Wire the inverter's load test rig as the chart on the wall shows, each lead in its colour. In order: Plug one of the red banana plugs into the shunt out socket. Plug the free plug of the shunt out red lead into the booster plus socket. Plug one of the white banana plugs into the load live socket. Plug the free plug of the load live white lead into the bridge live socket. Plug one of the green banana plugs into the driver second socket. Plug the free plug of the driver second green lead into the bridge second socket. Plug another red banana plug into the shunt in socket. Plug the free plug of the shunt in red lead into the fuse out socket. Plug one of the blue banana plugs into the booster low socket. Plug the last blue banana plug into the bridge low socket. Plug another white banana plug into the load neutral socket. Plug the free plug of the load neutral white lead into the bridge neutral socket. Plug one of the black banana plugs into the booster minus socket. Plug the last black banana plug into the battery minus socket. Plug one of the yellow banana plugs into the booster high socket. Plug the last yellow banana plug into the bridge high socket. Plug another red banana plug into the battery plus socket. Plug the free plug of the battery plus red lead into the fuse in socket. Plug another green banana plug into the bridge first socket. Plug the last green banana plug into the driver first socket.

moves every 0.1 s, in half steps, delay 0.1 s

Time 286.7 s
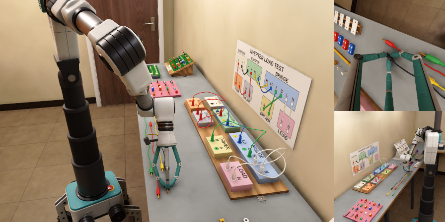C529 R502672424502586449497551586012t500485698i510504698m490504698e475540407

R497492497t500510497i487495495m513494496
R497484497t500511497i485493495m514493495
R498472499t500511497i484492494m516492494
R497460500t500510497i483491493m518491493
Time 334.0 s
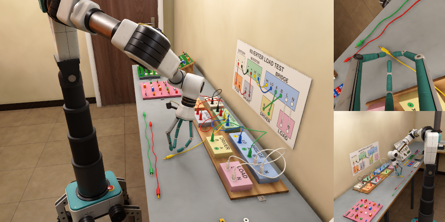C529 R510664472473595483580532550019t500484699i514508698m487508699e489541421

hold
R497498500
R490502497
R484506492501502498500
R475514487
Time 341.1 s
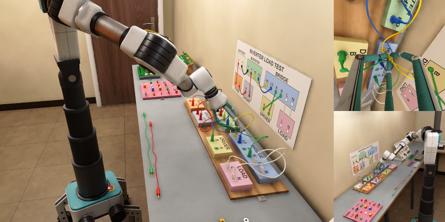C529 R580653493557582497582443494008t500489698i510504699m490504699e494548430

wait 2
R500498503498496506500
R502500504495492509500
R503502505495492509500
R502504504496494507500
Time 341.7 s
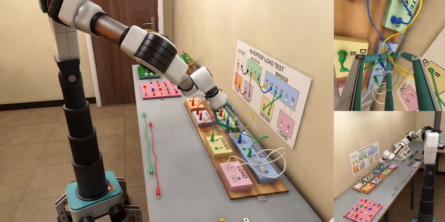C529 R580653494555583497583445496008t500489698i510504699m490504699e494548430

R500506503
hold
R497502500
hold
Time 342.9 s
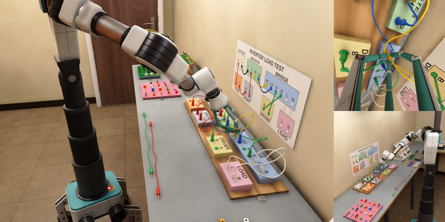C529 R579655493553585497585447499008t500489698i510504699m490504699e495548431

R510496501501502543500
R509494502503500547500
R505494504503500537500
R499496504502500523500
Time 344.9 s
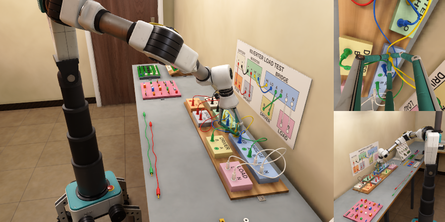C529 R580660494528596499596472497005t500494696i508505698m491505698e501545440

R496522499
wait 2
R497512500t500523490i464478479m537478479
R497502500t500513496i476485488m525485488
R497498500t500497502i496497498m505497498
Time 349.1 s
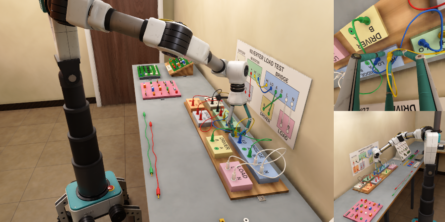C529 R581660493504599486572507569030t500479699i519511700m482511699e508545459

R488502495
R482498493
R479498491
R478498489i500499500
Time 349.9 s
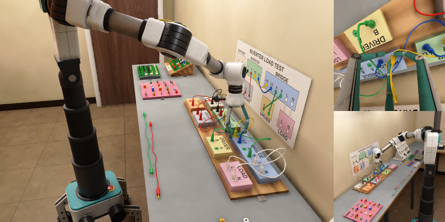C529 R578661491504599485571508570030t500479699i517513700m481511700e507544455

R516474518
R513478516e508494525
Ri500501500
R502492504
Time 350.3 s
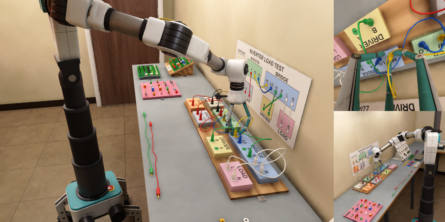C529 R580658493504599485571508570030t500479699i519510700m481510699e508544457

hold
hold
hold
hold
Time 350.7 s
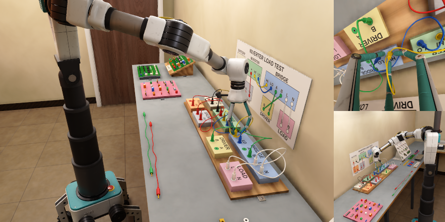C529 R580657493504599485571508570030t500479699i519511700m481510699e509543458

hold
hold
R497500500503490500500
R496502499509482502500
R495504496512474505500
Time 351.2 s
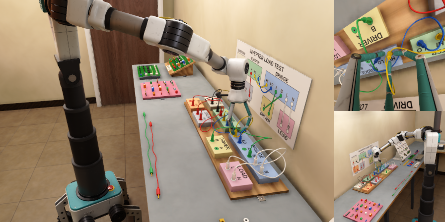C529 R581657494504599486570507571030t500479699i519511700m481510699e509543458

R495502496515470504500
R497502497515468504500
R497502497513472506500
R498500499510480503500
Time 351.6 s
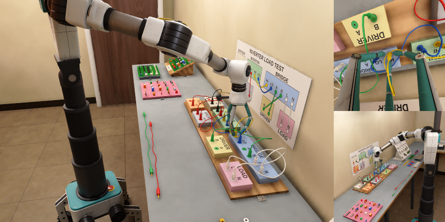C529 R580658494503600494557503582030t500479699i519511700m481510699e508543455

hold
hold
R496496502500498500500
hold
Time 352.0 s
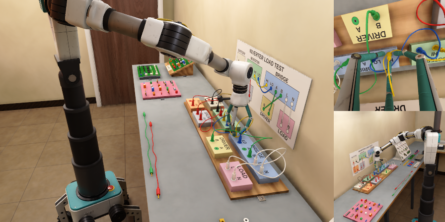C529 R581659494502600498551501586030t500479699i519511700m481510699e507544454

hold
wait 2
Rt500504500i495497500m504498500
hold
Rt500504500i495497500m504498500
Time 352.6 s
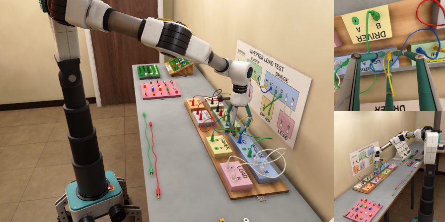C529 R580659494502600497551501586030t500479699i519511700m481510699e507544454

Rt500504500i495497500m504498500
Rt500504500i495497500m504498500
Rt500504500i495497500m504498500
Rt500504500i495497500m504498500
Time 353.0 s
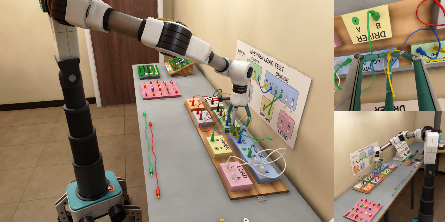C529 R580659494502600497551501586015t500485699i511506700m487507699e507544454

Rt500504500i495497500m504498500
Rt500501500i499500499m504498500
Rt500507497i489494495m510494496
Rt500523490i470483484m528484485
Rt500529487i462478479m536479479
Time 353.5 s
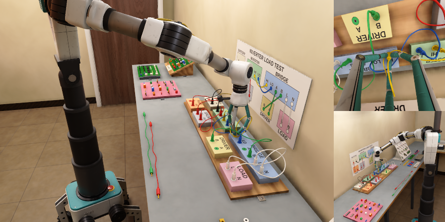C529 R581659494502600497551501586007t500489699i508504700m491505700e507544454

Ri463479479
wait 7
R497494500
R496492499
R496490499
R497488500
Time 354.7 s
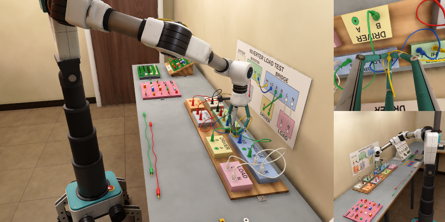C529 R580659494502600497551501586005t500490698i507504699m492505699e507544454

R497488500t500529487i462478477m537479478
R497486500t500533484i458475473m541476474
Rt500536482i454473469m545474470
Rt500538481i452472467m547473468
hold
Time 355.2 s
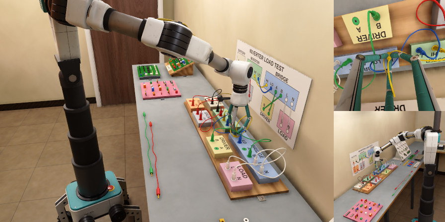C529 R580659494502600497551501586005t500491698i507504699m492505699e507543453

hold
R496486502
R496484502
hold
hold
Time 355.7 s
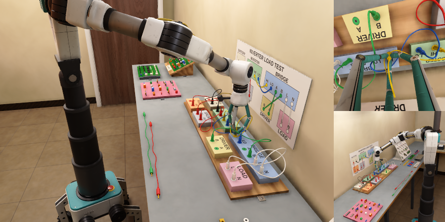C529 R581658494502600497551501586005t500491698i507504699m492505699e507543453

R496494499
hold
hold
hold
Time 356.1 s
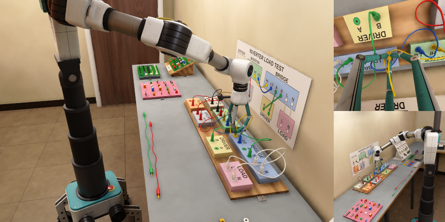C529 R581657494502600497551501586005t500491698i507505699m492505699e507543453

R497496500
R497500500
R496502502
Rt500534483i455473470m544474471
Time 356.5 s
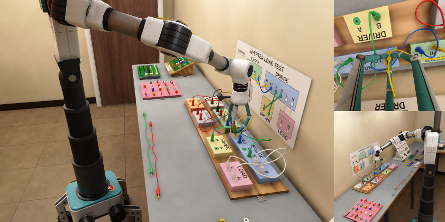C529 R581657494502600497551501586005t500491698i507505699m492505699e507543453

Rt500527489i463478479m535479480
R496502499t500530487i460476476m539477477
Rt500533484i456474471m543474472
Rt500537481i452471467m547472468
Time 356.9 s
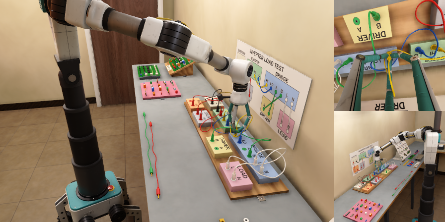C529 R581657494502600497551501586005t500491698i507505699m492505699e507543453

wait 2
Rt500533484i456474471m543475472
Rt500515493i477486487m523486487
R496500499t500495500i502500498m499500498
Rt500487502i512506500m490505500
Rt500487503i513507501m488507501
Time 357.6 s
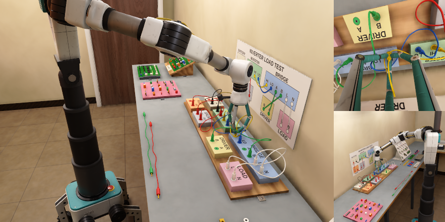C529 R581657494502600498551501586006t500490697i507504698m491505698e507543453

Rt500490502i512507502m489507502
Rt500498501i504502501m496502501
Ri499500500m500500501
Rt500502500i498499500m502499500
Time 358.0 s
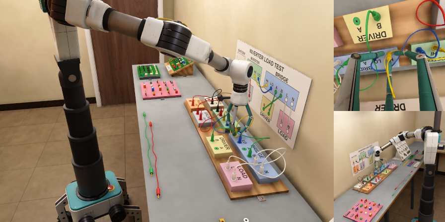C529 R580658493502600497551501586033t500477700i520511700m480512700e507543453

hold
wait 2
R496498502494512498500
R496500505490522497500
R495502506484532494500
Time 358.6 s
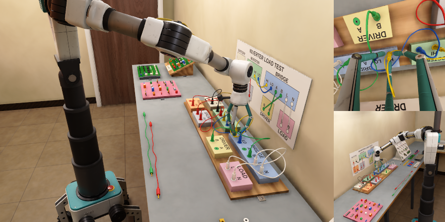C529 R580658493502600496553502585030t500479700i519511700m481511700e507543453

R496504505482536493500e509504536
R496506502485532493500
R496506499490524494500
R496508499493514496500
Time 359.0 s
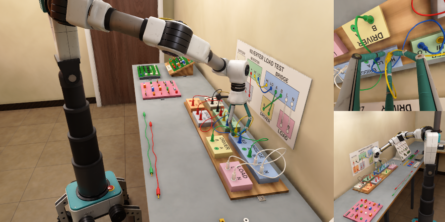C529 R580659493504599488566507575030t500479700i519511700m481511700e508543458

R495508496
R493506496
R485502496
R478498492
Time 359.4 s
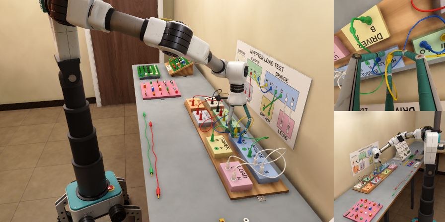C529 R580660493504599485571508570030t500479700i519511700m481511700e508544459

R472496487
R470496486
R476494488
R490490497
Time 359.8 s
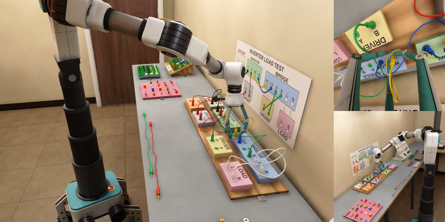C529 R577661491504599485571508570030t500479700i519511700m482511700e508544455

R503482505
R520476517
R528474526
R522480524
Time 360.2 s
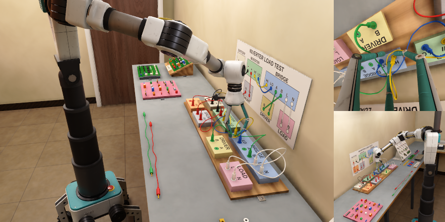C529 R578658492504599485571508570030t500479700i519511700m482511700e507543455

hold
hold
hold
R497496500
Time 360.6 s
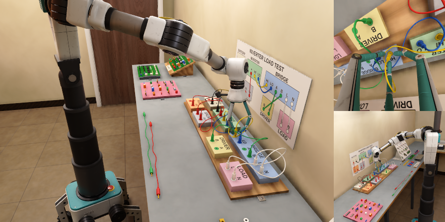C529 R580657494504599485571508570030t500479700i519511700m482511700e508543458

hold
hold
hold
hold
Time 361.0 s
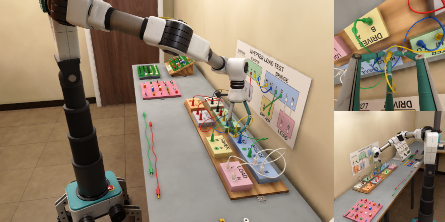C529 R580657494504599485571508570030t500479700i519511700m482511700e509543458

hold
R497498497507486504500
R497500495513474506500
R499500492519462508500
R499500492520460507500
R499498494516468506500
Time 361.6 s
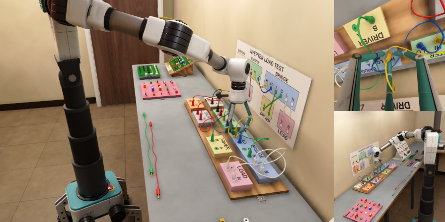C529 R580657493503599490563506578030t500479700i519511700m482511700e508543456

hold
hold
hold
hold
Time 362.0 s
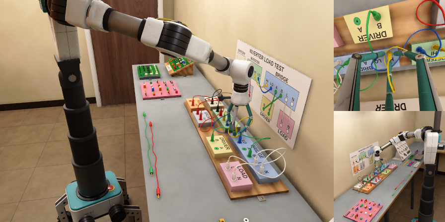C529 R581658493501600497551502586030t500479700i519511700m482511700e507543454

hold
Rt500506500i496497500m504497500
hold
Rt500506500i495498500m504497500
Rt500506500i495498500m504498500
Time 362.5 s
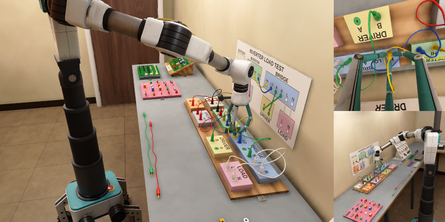C529 R581658493501600497551502586021t500484700i515508700m485508700e507543454

Rt500506500i495498500m504498500
Rt500506500i496497500m504498500
Rt500506500i496497500m504498500
Rt500501500i500499500m504498500
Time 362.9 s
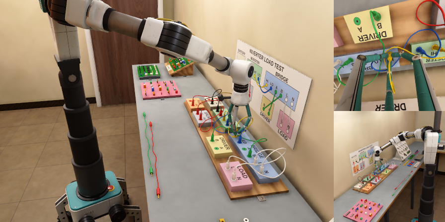C529 R581658493501600497551502586010t500490700i511506700m489506700e507543454

Rt500503499i498498499m502499499
Rt500511496i488493495m511493495
Rt500518493i479487491m520488491
Ri480488491m519489492
hold
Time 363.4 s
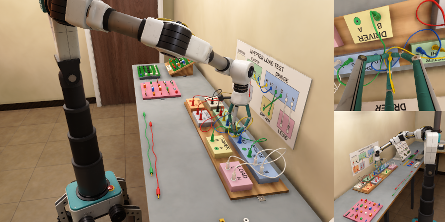C529 R581658493501600497551502586006t500493700i509506700m491505699e507543454

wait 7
R496498502t500522490i473484486m526485487
R496500502t500524489i471483485m528484486
R496504502
R496510502i471482485
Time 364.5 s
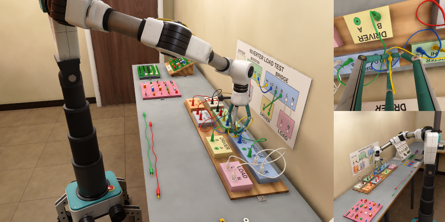C529 R581658493501600497551502586006t500493699i509506699m492506699e507543454

R496518502t500527488i467480482m532481483e503510518
R497526500t500530486i463478479m535479480
R497532500t500533484i460476476m539477477
R497534500
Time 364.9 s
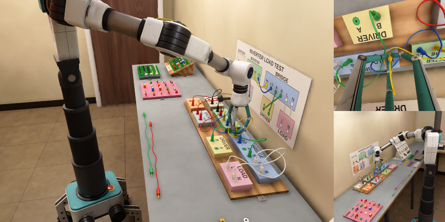C529 R581659493502600498551501586005t500493699i509506699m492505698e507544455

R496534502t500533484
hold
hold
hold
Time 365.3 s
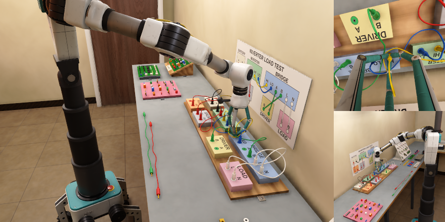C529 R580661493502600498551501586005t500492699i509505698m492504698e507545456

hold
R497522500t500541479i452473469m546474470
R496524499t500542478i451472467m548473468
R496528499t500543477i450471466m548472467
hold
R496528502
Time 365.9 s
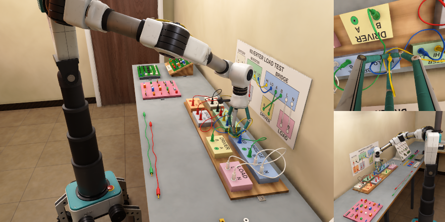C529 R580661493502600498551501586004t500493698i509505698m492504698e507545457

hold
hold
R497516500t500542478i451472467m548473468
R497504500t500530485i462478478m536479479
R497498500t500507496i487493494m512493495
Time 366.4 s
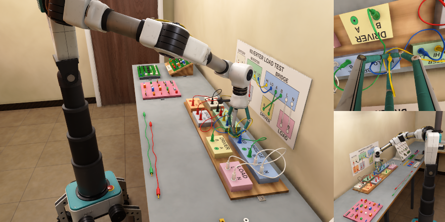C529 R580661493502600498551501586004t500493698i508505698m492504698e507545457

R496494502t500490501i506503501m493504501
R496492499t500488501i509506501m491506501
Rt500488502i509507502m490507502
Rt500494501i506504501m494504501
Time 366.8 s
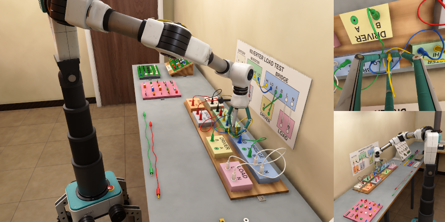C529 R581661493501600498551501586016t500485699i512507699m488507698e507545456

Rt500499500i501500500m498501500
Rt500501500m501500500
Rt500505499i493496498m506497499
Rt500511496i485492495m514492495
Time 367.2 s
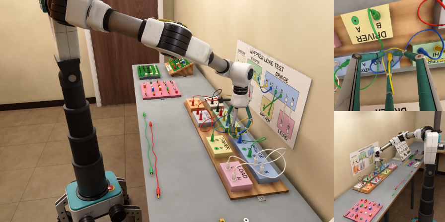C529 R581660493501600498551501586028t500480699i518510699m483510699e507544455

Rt500499500i500501500m499500500
hold
Rt500493503i508505503m492505503
Ri504502501m497502501
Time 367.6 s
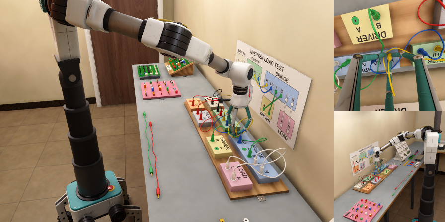C529 R581660493501600498551502586016t500485698i512507698m488507698e507544455

Ri501500500
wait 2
R496486502
R495474503500496500500
R495468503498482499500
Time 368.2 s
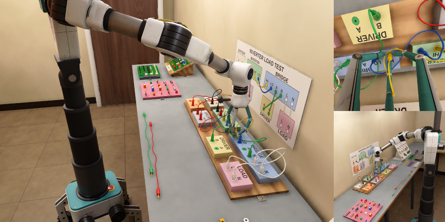C529 R580659493501600497551502586027t500480700i517510699m483510699e507544455

R495468503498468499500
R495472503497458497500
R496476505497452497500e501486496
R496478502498450496500
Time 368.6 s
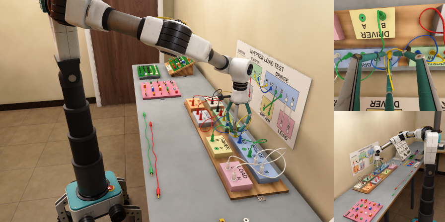C529 R580655493502600497537502593027t500480700i517510699m483510699e507542452

R496480502498450496500
R496482502497454497500
R495482503497458497500
hold
